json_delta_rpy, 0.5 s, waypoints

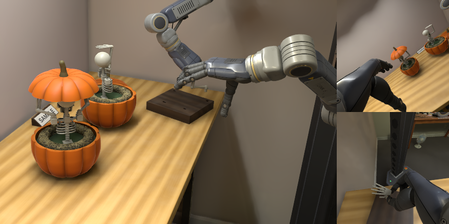R 211 -409 153, -39 -39 -83, -49 86 -17, 2, tips 15 34 124, 16 57 126, 7 45 63, -10 42 56, -22 42 51. L 430 140 317, 32 -29 -90, -67 60 -43, 96, tips 15 12 123, 21 -106 124, 4 -106 125, -13 -107 122, -28 -104 102. Base. Camera 856 1024 737, -33 -84 -43, -94 33 6

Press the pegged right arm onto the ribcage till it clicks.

{"right": {"position": {"x": 26.4, "y": 4.6, "z": 12.6}, "rotation": {"roll": -0.2, "pitch": -0.3, "yaw": -21.5}, "grip": 0.00, "thumb": {"thumb_x": 0.7, "thumb_y": 9.1, "thumb_z": -2.7}, "index": {"index_x": 1.3, "index_y": -9.0, "index_z": -2.9}, "middle": {"middle_x": 0.0, "middle_y": -0.1, "middle_z": -0.1}, "ring": {"ring_x": -0.2, "ring_y": 0.1, "ring_z": -0.1}, "little": {"little_x": 0.2, "little_y": 0.4, "little_z": 0.1}}, "left": {"position": {"x": 0.3, "y": 0.4, "z": 0.3}}, "base": {"forward": -0.3, "left": 0.3, "turn_left": 0.0}}
